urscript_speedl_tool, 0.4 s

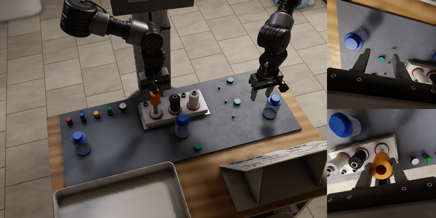R -59 1012 816, 0 100 -2, -96 0 -26, 42. L 354 1011 801, 0 100 0, -96 0 -26, 52. Base. Camera 1200, -2 81 59, 100 3 0

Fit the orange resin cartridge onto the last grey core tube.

speedl(in_tool([-0.010, 0.000, 0.013, 0.00, 0.24, 0.00]), a=5) # right
rq_move(182) # right
speedl(in_tool([0.000, 0.000, 0.000, 0.00, 0.00, 0.00]), a=5) # left
rq_move(135) # left
set_base([0.000, 0.000, 0.000])
